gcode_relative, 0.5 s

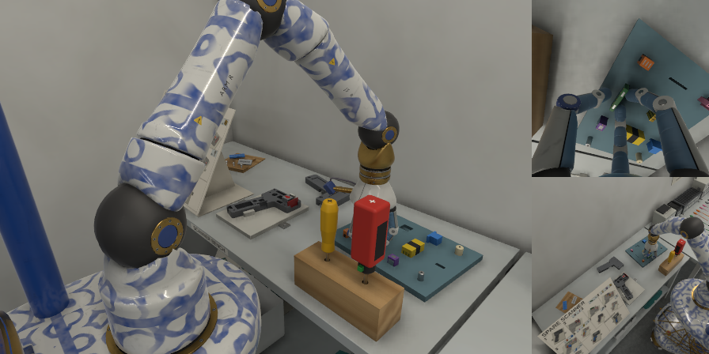R 514 -37 833, 0 1 -100, 100 -7 0, 22, tips 0 -23 146, 15 9 147, -15 8 147. Base. Camera -70 -424 1303, 57 71 -42, 77 -64 -5

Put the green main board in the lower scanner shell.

G91 G1 X0.0 Y0.0 Z0.0 A0.0 B0.0 C0.0 S18.8
M100 (thumb) 0.0 4.6 2.0
